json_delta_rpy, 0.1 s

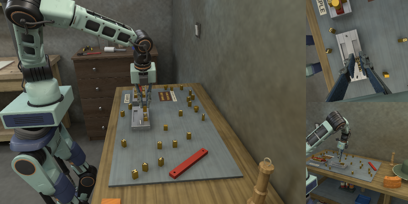R 468 -68 93, 0 25 -97, 100 0 0, 15. Base. Camera 460 -929 517, 5 90 -44, 100 -7 -3

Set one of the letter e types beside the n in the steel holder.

{"arm": {"position": {"x": -0.1, "y": 0.0, "z": -6.2}, "grip": 0.07}}
